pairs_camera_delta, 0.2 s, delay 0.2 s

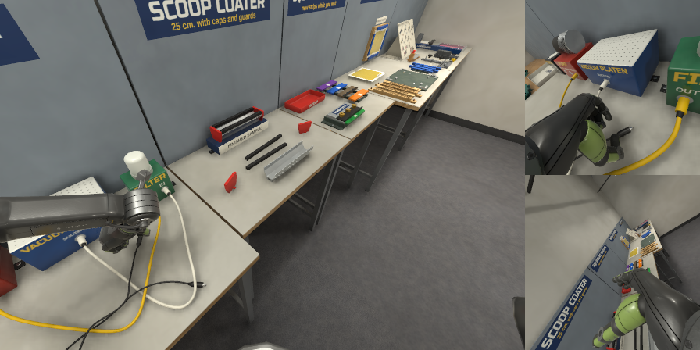R 146 -308 282, -66 -36 66, 74 -44 50, 96, tips 15 -12 123, 21 106 124, 4 106 125, -13 107 122, -28 104 102. L -369 176 597, -5 56 83, 98 -12 13, 16, tips 17 -24 106, 17 -67 108, 7 -44 75, -10 -40 66, -22 -39 59. Base. Camera 1403, 0 -72 -69

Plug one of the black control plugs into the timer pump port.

R: position x=+0 y=+0 z=+0 rotation rx=+0.0 ry=+0.0 rz=+0.0 | L: position x=+0 y=+16 z=+26 rotation rx=-0.1 ry=+0.3 rz=-0.4 grip=-3 thumb thumb_x=+1 thumb_y=-2 thumb_z=+0 index index_x=+0 index_y=+0 index_z=+0 middle middle_x=-1 middle_y=+0 middle_z=-1 ring ring_x=+0 ring_y=+0 ring_z=+0 little little_x=+0 little_y=+0 little_z=+0 | base forward=+0 left=+0 turn_left=+0.0
